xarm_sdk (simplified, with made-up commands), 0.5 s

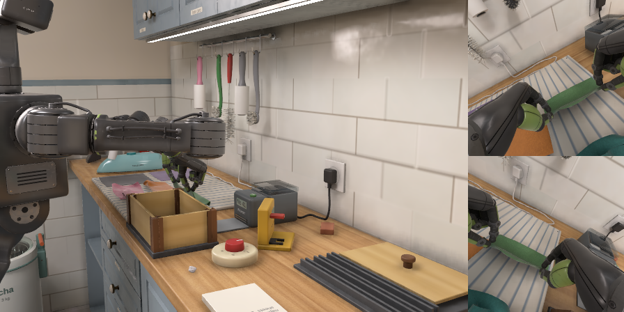R 494 -78 74, 6 23 -97, 96 -27 0, 0, tips 16 41 123, 16 56 124, 7 45 63, -10 43 57, -22 42 52. L 532 59 74, -7 -23 -97, -96 27 1, 0, tips 17 -41 123, 18 -55 125, 7 -45 63, -10 -43 56, -22 -42 51. Base. Camera -303 -1184 406, 65 74 -17, 75 -66 -1
right.set_servo_cartesian([494.1, -77.7, 73.7, -179.9, -13.8, 74.5])
right.set_gripper_position(0)
right.move_thumb(16.0, 41.0, 122.9)
right.move_index(16.3, 55.8, 124.2)
right.move_middle(6.7, 45.1, 63.5)
right.move_ring(-9.9, 42.5, 56.8)
right.move_little(-21.9, 41.8, 51.8)
left.set_servo_cartesian([531.6, 58.6, 73.9, 179.5, -13.7, -105.6])
left.set_gripper_position(0)
left.move_thumb(16.9, -41.0, 123.4)
left.move_index(17.8, -55.3, 124.7)
left.move_middle(6.7, -45.3, 62.6)
left.move_ring(-10.2, -43.0, 55.9)
left.move_little(-21.8, -42.0, 50.9)
base.move(0.0, 0.0, 0.0)

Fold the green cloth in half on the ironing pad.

right.set_servo_cartesian([462.3, -68.5, 42.6, -179.7, -13.8, 74.5])
right.move_thumb(16.2, 43.2, 122.2)
right.move_index(16.7, 52.4, 123.1)
right.move_middle(6.6, 44.8, 63.2)
right.move_ring(-10.0, 42.6, 56.8)
right.move_little(-21.6, 41.7, 51.8)
left.set_servo_cartesian([499.8, 67.2, 42.2, 179.3, -13.7, -105.6])
left.move_thumb(16.9, -54.6, 118.2)
left.move_index(18.4, -41.8, 119.1)
left.move_middle(6.7, -45.0, 63.1)
left.move_ring(-10.7, -42.5, 55.6)
left.move_little(-21.3, -41.9, 50.8)
base.move(-0.1, 0.1, 0.0)
